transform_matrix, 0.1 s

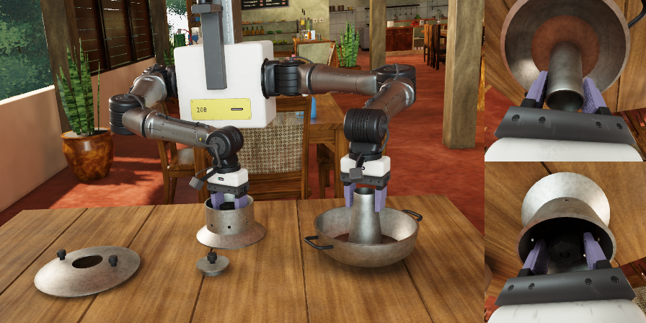R 499 147 71, 0 0 -100, -32 -95 0, 59. L 559 485 125, 0 0 -100, -31 -95 0, 56. Base. Camera 1611 530 526, -92 -28 -27, -27 96 -7
right matrix: 0.948 -0.319 0.004 0.499 -0.319 -0.948 -0.002 0.147 0.005 0.000 -1.000 0.071; gripper: 0.059
left matrix: 0.949 -0.314 0.003 0.559 -0.314 -0.949 0.002 0.485 0.002 -0.002 -1.000 0.125; gripper: 0.056
base: 0.000 0.000 0.000

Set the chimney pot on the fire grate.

right matrix: 0.948 -0.319 0.004 0.501 -0.319 -0.948 -0.002 0.144 0.005 0.001 -1.000 0.107; gripper: 0.038
left matrix: 0.949 -0.314 0.003 0.560 -0.314 -0.949 0.002 0.485 0.003 -0.003 -1.000 0.138; gripper: 0.046
